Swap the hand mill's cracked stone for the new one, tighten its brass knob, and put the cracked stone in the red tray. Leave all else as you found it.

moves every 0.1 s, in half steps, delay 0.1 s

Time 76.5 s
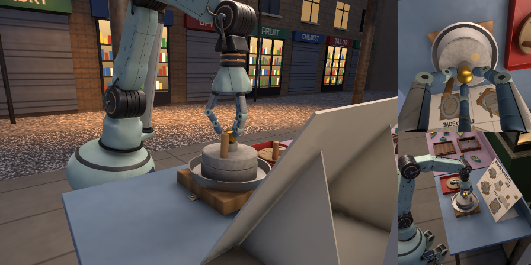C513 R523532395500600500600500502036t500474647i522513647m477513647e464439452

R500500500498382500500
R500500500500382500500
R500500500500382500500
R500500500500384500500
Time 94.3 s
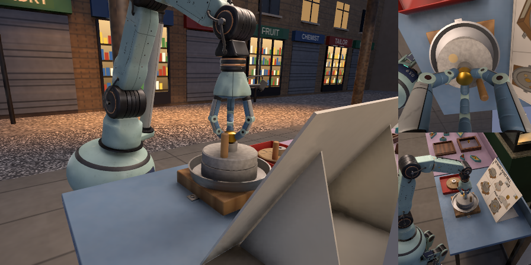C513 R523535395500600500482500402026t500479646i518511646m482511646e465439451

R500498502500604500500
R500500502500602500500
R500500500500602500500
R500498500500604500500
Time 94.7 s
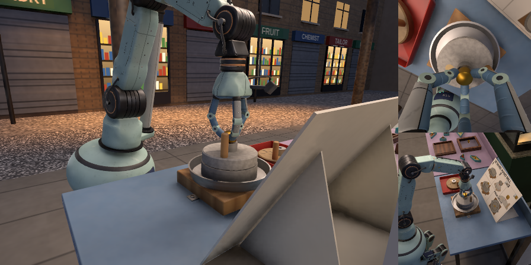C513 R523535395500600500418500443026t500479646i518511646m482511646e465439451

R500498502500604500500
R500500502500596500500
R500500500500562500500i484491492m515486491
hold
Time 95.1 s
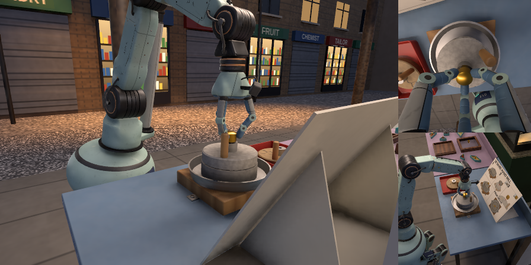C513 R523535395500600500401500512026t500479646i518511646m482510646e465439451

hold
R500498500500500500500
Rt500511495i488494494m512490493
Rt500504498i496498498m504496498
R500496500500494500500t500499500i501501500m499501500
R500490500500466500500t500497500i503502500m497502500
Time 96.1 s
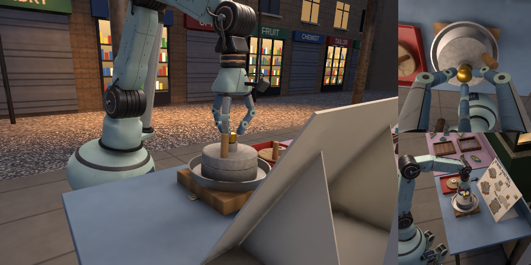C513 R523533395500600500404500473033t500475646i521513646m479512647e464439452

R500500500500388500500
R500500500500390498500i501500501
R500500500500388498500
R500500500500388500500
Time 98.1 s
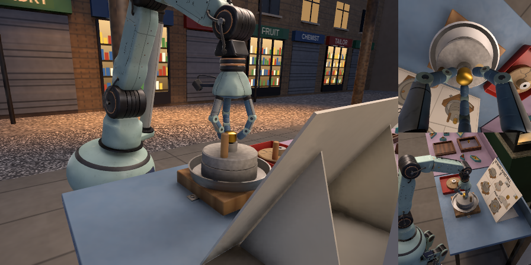C513 R523535395500600500580500560035t500475646i522513647m477513647e465439451

hold
hold
R502502500
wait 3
Rt500505500i495497500m505498500
R498498500
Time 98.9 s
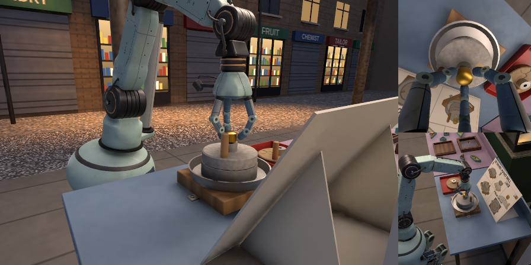C513 R523535395500600500580500560035t500475646i522513647m477513647e465439451

R498498500500502500500i495497500m505498500
R500500500t500501499i498499499m501499499
Rt500506498i492495496m508495496
R500500500500508500500t500511495i485491492m514491493
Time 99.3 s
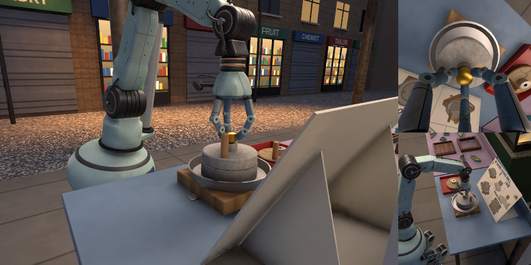C513 R523535395500600500581500559029t500477647i519511647m480512647e465439451

R500500500500542500500t500515493i481489489m518489490
R500500500500578500500
R500498500500598500500t500514494i482490490
R500498500500602500500m516490491
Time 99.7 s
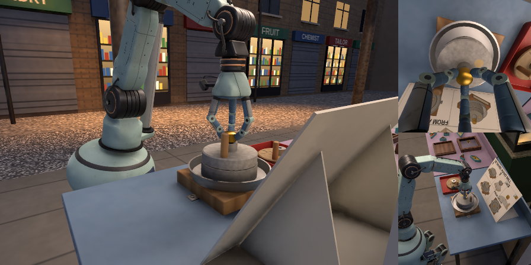C513 R523535395500600500597500523026t500479646i518510646m482511646e465439451

R500498500500602500500
R500498500500602500500
R500498500502602500500
R500498500502604500500
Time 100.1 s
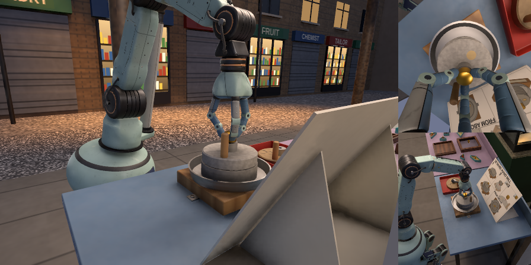C513 R523535395500600500586500449026t500479646i518510646m482511646e465439451

R500500500500604500500
R500500500500602500500
R500498500500602500500
R500498500500602500500
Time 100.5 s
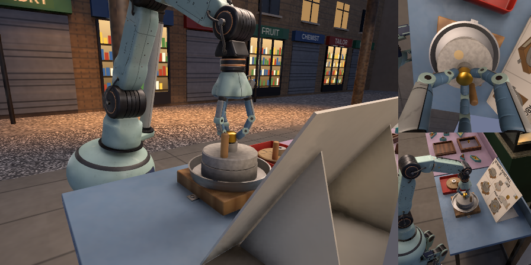C513 R523535395500600500525500403026t500479646i518510646m482511646e465439451

R500500500500602500500
R500500500500602500500
R500498500500602500500
R500498500500594500500
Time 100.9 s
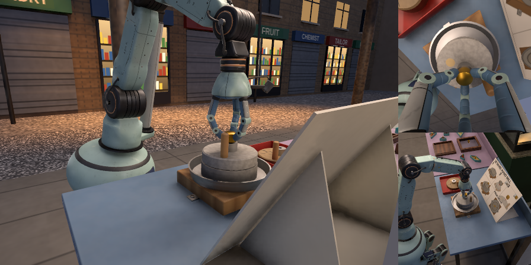C513 R523535395500600500451500413026t500479646i518510646m482511646e465439451

R500500500500560500500i481492491m515487492
R500498500500522500500i480494491m513485492
Ri479496491m512484492
hold
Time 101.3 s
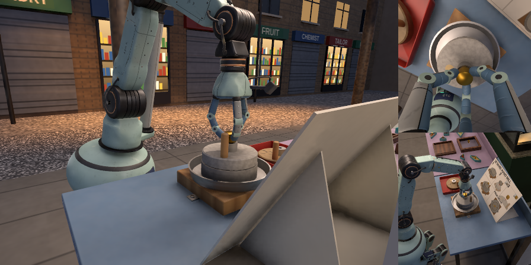C513 R523535395500600500423500436026t500479646i520507646m484514646e465439451

Ri478497490m511483491
R500500500
hold
Ri478497490m512482491
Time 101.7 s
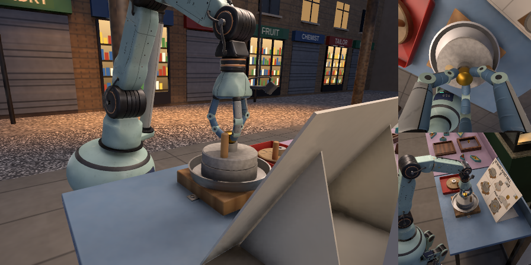C513 R523535395500600500423500436026t500479646i519508646m483513646e465439451

hold
hold
R500500500500514500500t500516492i475496488m514480489
R498500502500526500500t500520490i471494484m519477485
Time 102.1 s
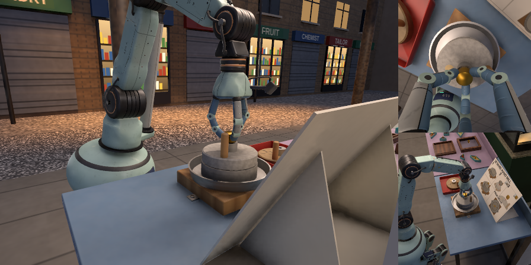C513 R523535395500600500423500436026t500479646i519508646m483513646e465439451

R498500502500530500500i470493483m520477484
R500500502502530500500t501521489i469494483m519476484
R500500502502530500500
R498500502500530500500
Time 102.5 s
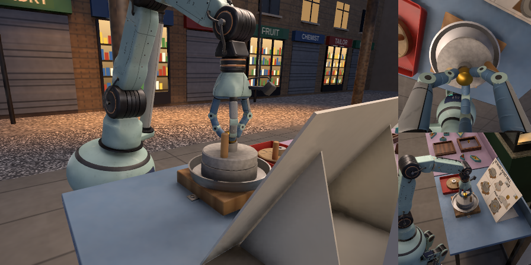C513 R523535395500600500411500454025t500479646i519508646m483513646e465439451

R498498502500524500500
R500500500500494500500t501520490i468495483m517474484
hold
hold
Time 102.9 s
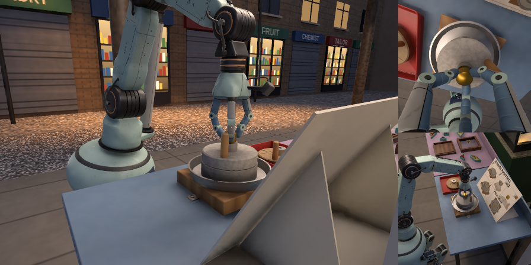C513 R523535395500600500409500458025t500479646i518509646m484512646e465439451

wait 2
R500498502t501515493i478494489m513481489
Rt500504499i493498498m504494498
R500496502t500499500i501500500m499501500
R500492502t500497500i503502500m497501500
R500478500t500495500i505503500m495502500
R500460500t500481500i516510499m482508500
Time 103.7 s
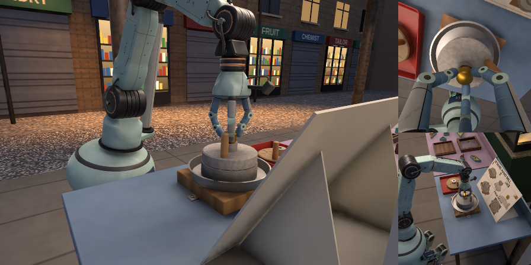C513 R523534395500600500409500458030t500477646i520511647m482514646e465439452

R498442502t500476500i523513499m477511500
R495426506i518511500m481509500
R479420518i510506500
R466422531t500497500
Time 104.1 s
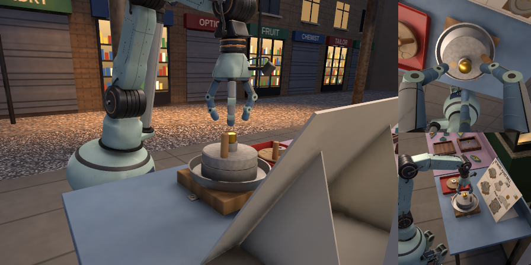C513 R522522396500600500409500459073t500455647i539522646m463522647e461438455

R459436541
R457452544
R463468535
R472478524
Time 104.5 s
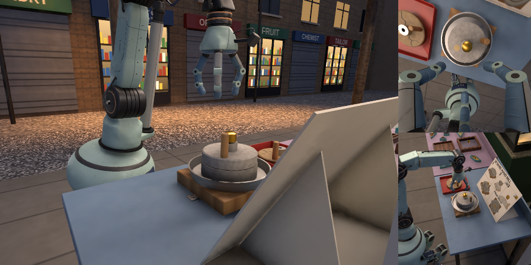C513 R514508404501600500409500459080t500452646i542524647m459524646e451434464

R487488513
R496496504
hold
hold
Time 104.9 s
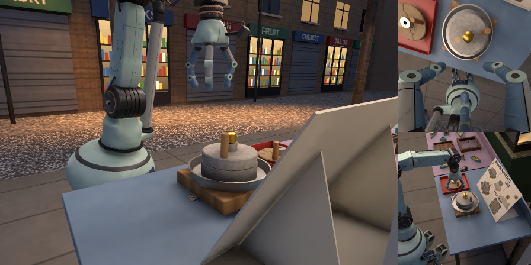C513 R510505407500600500409500459080t500452646i542524647m459524646e448433468

hold
hold
hold
hold
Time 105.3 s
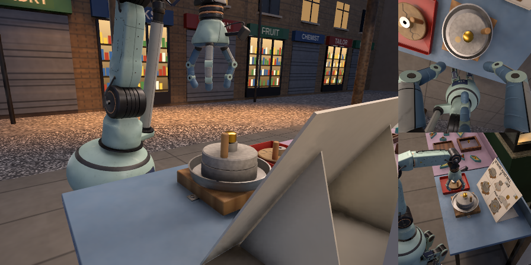C513 R510505407500600500409500459080t500452646i542524647m459524646e448433468

hold
hold
hold
hold
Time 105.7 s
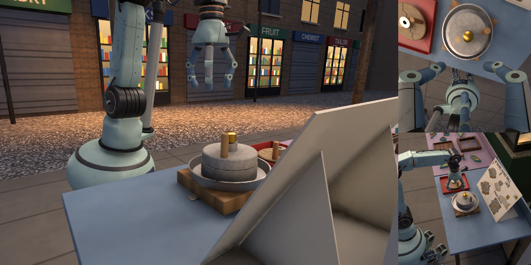C513 R510505407500600500409500459080t500452646i542524647m459524646e448433468

done
